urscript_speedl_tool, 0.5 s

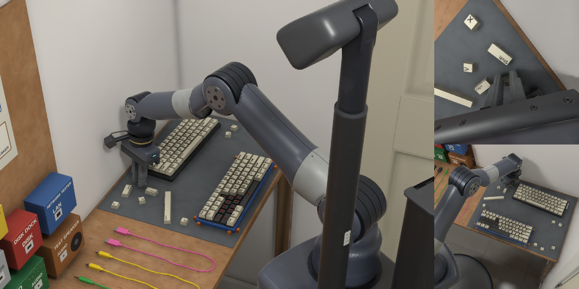R -229 1232 1511, -10 99 -9, -67 0 74, 14. Base. Camera 1252, -1 59 80, 100 2 0

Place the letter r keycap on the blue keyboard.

speedl(in_tool([-0.017, -0.043, -0.091, -0.08, 0.01, 0.69]), a=5)
rq_move(231)
set_base([0.000, 0.000, 0.000])
